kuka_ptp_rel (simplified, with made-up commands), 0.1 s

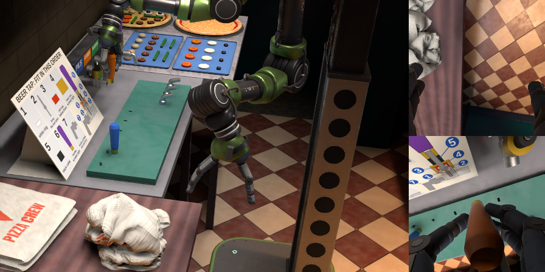R joints -7 24 73 37 -82 110, 627 -88 182, 0 -2 -100, -22 -97 1, 16, tips 0 -16 145, 12 18 147, -12 18 146. L joints 60 -12 115 -36 -110 -66, 183 517 167, 10 17 -98, -100 -1 -10, 126, tips 0 75 145, 12 -74 147, -12 -74 147. Torso joints 812. Base. Camera 107 1697 994, 9 -86 -50, -99 -14 6

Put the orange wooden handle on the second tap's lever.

R: PTP_REL {A1 2.13, A2 1.59, A3 -1.25, A4 0.43, A5 -2.49, A6 -3.22}
R: GRIP(1.7)
